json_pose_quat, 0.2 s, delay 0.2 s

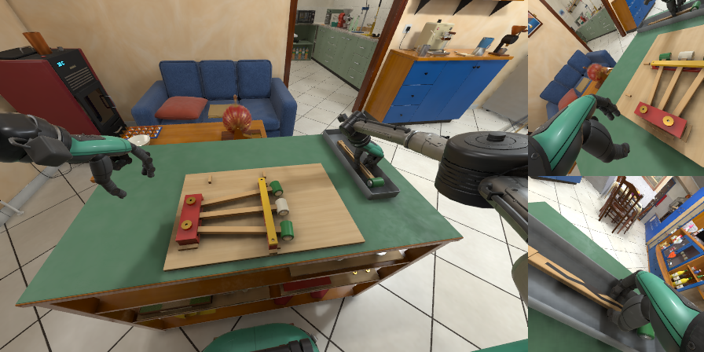R 614 -483 26, -5 -6 -100, -3 -100 6, 13, tips 14 32 124, 24 59 125, 6 60 125, -10 43 56, -22 41 51. L 452 230 195, 1 0 -100, -87 50 -1, 52, tips 15 -13 125, 24 -80 125, 6 -80 125, -10 -40 66, -21 -39 59. Base. Head -8 37. Camera 146 -12 485, 70 -11 -71, -14 -99 2
{"right": {"position": [0.614, -0.483, 0.026], "rotation": [0.031, 0.999, -0.014, -0.025], "gripper": 0.013, "thumb": [0.014, 0.032, 0.124], "index": [0.024, 0.059, 0.125], "middle": [0.006, 0.060, 0.125], "ring": [-0.010, 0.043, 0.056], "little": [-0.022, 0.041, 0.051]}, "left": {"position": [0.452, 0.230, 0.195], "rotation": [0.004, -0.502, 0.865, -0.002], "gripper": 0.052, "thumb": [0.015, -0.013, 0.125], "index": [0.024, -0.080, 0.125], "middle": [0.006, -0.080, 0.125], "ring": [-0.010, -0.040, 0.066], "little": [-0.021, -0.039, 0.059]}, "base": [0.000, 0.000, 0.000], "head": [-0.142, 0.645]}

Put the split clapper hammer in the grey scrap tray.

{"right": {"position": [0.614, -0.483, 0.024], "rotation": [0.032, 0.999, -0.014, -0.024], "gripper": 0.018, "thumb": [0.015, 0.029, 0.124], "index": [0.024, 0.063, 0.125], "middle": [0.007, 0.063, 0.125], "ring": [-0.010, 0.043, 0.055]}, "left": {"thumb": [0.016, -0.013, 0.125]}}
